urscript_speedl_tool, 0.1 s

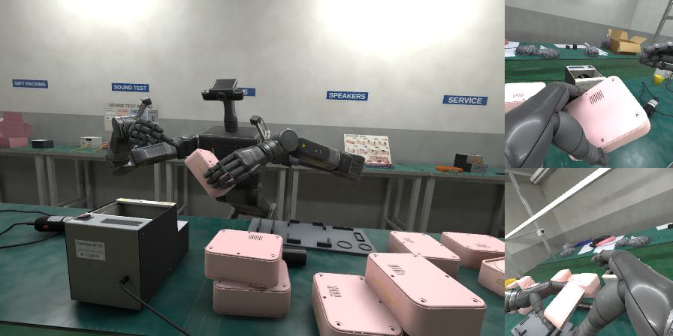R -228 48 667, 91 38 -16, -3 -32 -95, 96, tips 15 -21 118, 21 115 119, 4 115 120, -12 116 116, -28 113 96. L -87 138 632, -76 65 5, 22 19 96, 96, tips 14 9 124, 21 -108 123, 4 -103 125, -13 -103 121, -28 -100 105. Base. Camera 303, 1 17 98, 100 -5 0

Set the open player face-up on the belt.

speedl(in_tool([0.048, 0.020, 0.095, -0.13, 0.40, 0.03]), a=5) # right
rq_move(0) # right
set_thumb([0.000, 0.000, 0.000]) # right
set_index([0.000, 0.000, 0.000]) # right
set_middle([0.000, 0.000, 0.000]) # right
set_ring([0.000, 0.000, 0.000]) # right
set_little([0.000, 0.000, 0.000]) # right
speedl(in_tool([0.024, -0.018, -0.073, 0.14, 0.72, 0.11]), a=5) # left
rq_move(31) # left
set_thumb([0.000, 0.000, 0.000]) # left
set_index([0.000, 0.000, 0.000]) # left
set_middle([0.000, 0.000, 0.000]) # left
set_ring([0.000, 0.000, 0.000]) # left
set_little([0.000, 0.000, 0.000]) # left
set_base([0.000, 0.000, 0.00])
